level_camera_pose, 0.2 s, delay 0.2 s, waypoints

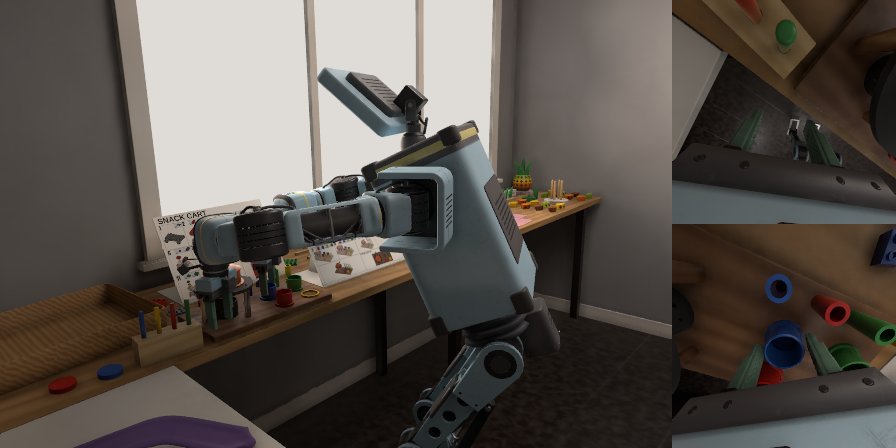R -232 531 1478, 1 100 -1, 21 1 98, 59. L -312 505 1187, 1 100 1, 37 -1 93, 58. Base. Camera 584, -1 22 97, 100 4 0
R442633620501600499521501598059 L422626547501600501537499593058 B500500500

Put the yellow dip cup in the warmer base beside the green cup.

R448619628501600500521500598059 L438626558
